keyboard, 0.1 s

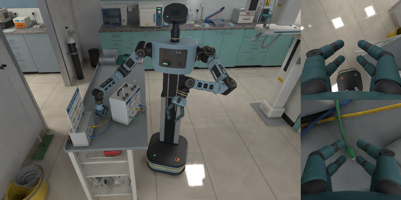R -409 1036 1176, 2 100 -1, -58 0 -82, 21, tips 19 -19 131, 19 19 131, -19 19 131, -19 -18 131. L 124 728 797, -35 81 -47, -91 -17 38, 25, tips 19 21 131, 19 -21 131, -19 -21 131, -19 20 132. Base. Camera 1928, 0 60 80, 100 1 0

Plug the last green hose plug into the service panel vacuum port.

R> f7 z2
